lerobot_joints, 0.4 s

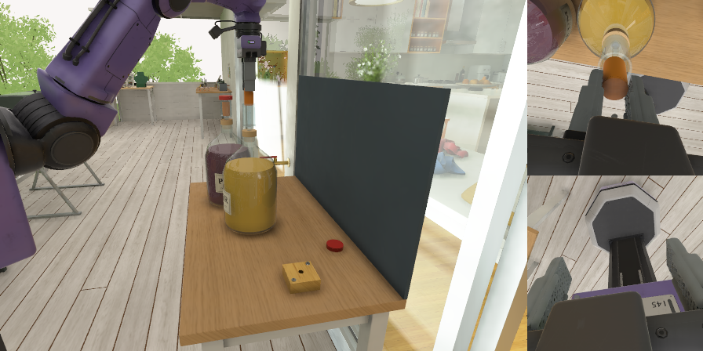R joints 141 20 82 97 100 116 -143, 350 2 435, 0 0 -100, 0 -100 0, 94. L joints 155 27 -107 71 67 -110 -24, 76 724 423, 0 0 -100, 75 -66 0, 24. Torso joints 681. Base. Camera 619 62 474, -56 75 -34, 80 60 0
{"right_j1.pos": 140.8, "right_j2.pos": 19.6, "right_j3.pos": 82.5, "right_j4.pos": 97.0, "right_j5.pos": 99.6, "right_j6.pos": 116.5, "right_j7.pos": -142.7, "right_grip.pos": 100, "left_j1.pos": 155.5, "left_j2.pos": 26.6, "left_j3.pos": -107.3, "left_j4.pos": 71.5, "left_j5.pos": 66.8, "left_j6.pos": -110.2, "left_j7.pos": -23.5, "left_grip.pos": 26, "t1.pos": 680.7, "forward.pos": 0.0, "left.pos": 0.0, "turn_left.pos": 0.0}

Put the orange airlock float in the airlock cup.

{"right_j1.pos": 140.8, "right_j2.pos": 19.7, "right_j3.pos": 82.5, "right_j4.pos": 97.0, "right_j5.pos": 99.6, "right_j6.pos": 116.4, "right_j7.pos": -142.6, "right_grip.pos": 100, "left_j1.pos": 152.5, "left_j2.pos": 27.0, "left_j3.pos": -106.7, "left_j4.pos": 75.9, "left_j5.pos": 67.2, "left_j6.pos": -105.3, "left_j7.pos": -28.1, "left_grip.pos": 0, "t1.pos": 680.8, "forward.pos": 0.0, "left.pos": 0.0, "turn_left.pos": 0.0}
